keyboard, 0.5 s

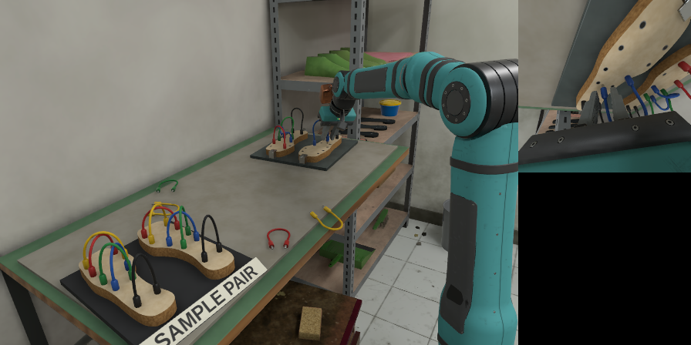R 213 422 1264, -20 86 47, -97 -11 -21, 22. Camera 490, -2 39 92, 100 6 0

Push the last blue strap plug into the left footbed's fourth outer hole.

> d1 r2 x22
